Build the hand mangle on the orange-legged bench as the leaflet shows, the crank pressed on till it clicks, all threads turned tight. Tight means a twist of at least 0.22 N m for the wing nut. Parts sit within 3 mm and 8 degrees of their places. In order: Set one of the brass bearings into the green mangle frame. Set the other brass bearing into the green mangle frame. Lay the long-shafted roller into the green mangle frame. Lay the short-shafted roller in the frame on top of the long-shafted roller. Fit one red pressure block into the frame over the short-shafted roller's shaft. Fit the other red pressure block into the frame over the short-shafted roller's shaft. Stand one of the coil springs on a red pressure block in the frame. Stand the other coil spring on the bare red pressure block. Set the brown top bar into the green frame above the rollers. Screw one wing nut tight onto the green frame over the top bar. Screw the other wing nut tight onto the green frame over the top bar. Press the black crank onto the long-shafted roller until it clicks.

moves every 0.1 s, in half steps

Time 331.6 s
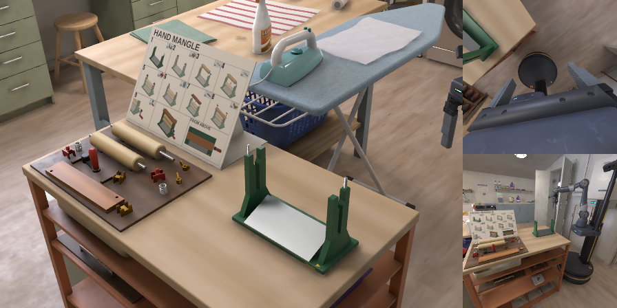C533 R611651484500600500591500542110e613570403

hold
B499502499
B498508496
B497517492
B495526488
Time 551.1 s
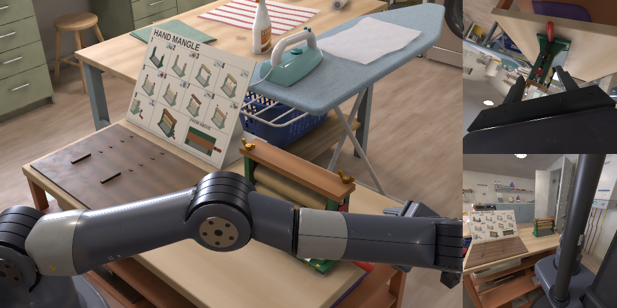C533 R561676449476555580444559442065e492634413

hold
hold
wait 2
R496500502
hold
hold
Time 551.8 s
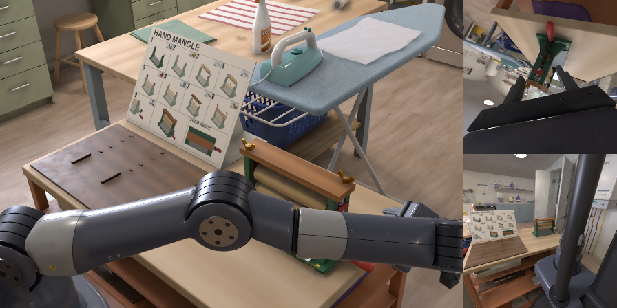C533 R560676449476555580443559442065e492633413

hold
hold
hold
hold
hold
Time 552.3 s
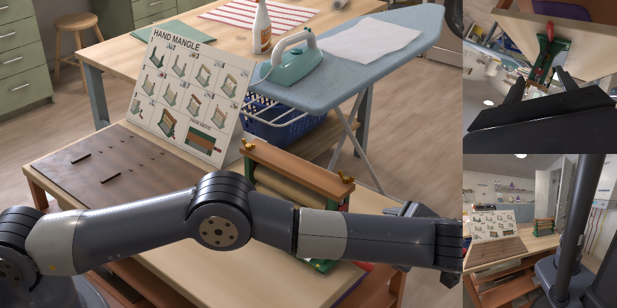C533 R561676449476555580443559442065e492633413

hold
hold
hold
hold
hold
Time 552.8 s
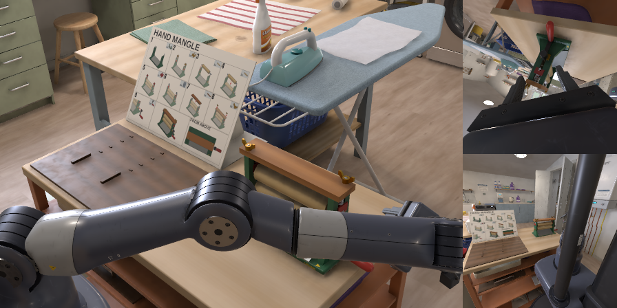C533 R561676449476555580443559442065e492633413

done
